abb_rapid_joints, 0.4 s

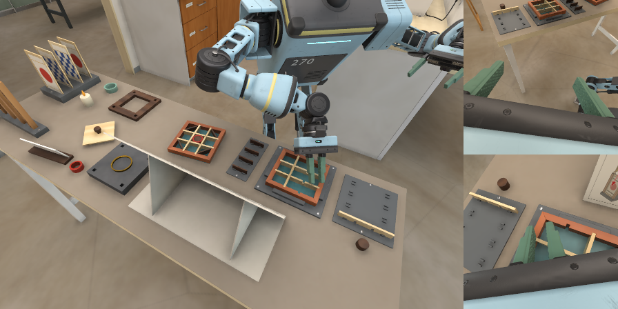R joints 125 41 -104 112 -142 72 90, 626 -189 72, 74 -7 -67, -9 -100 0, 18. L joints 9 65 46 134 -61 70 -44, 369 297 199, 36 -78 -52, -93 -32 -17, 110. Torso joints 339. Base. Camera 970 -506 623, -65 12 -75, 17 98 1
T_ROB_R: MoveAbsJ [124.6,40.9,-104.0,111.8,-141.9,71.9,89.8], vmax, fine, tool0;
T_ROB_R: g_MoveTo 18.1;
T_ROB_L: MoveAbsJ [9.0,65.4,45.6,134.5,-60.6,70.3,-43.9], vmax, fine, tool0;
T_ROB_L: g_MoveTo 110.0;
Set_torso [339.0];
Set_base [0.0,0.0,0.0];

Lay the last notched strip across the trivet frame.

T_ROB_R: MoveAbsJ [125.1,41.5,-105.3,104.1,-136.9,52.1,71.8], vmax, fine, tool0;
T_ROB_L: MoveAbsJ [8.9,65.3,45.5,134.5,-60.7,70.2,-44.0], vmax, fine, tool0;
Set_torso [340.2];
Set_base [-0.2,0.0,0.0];
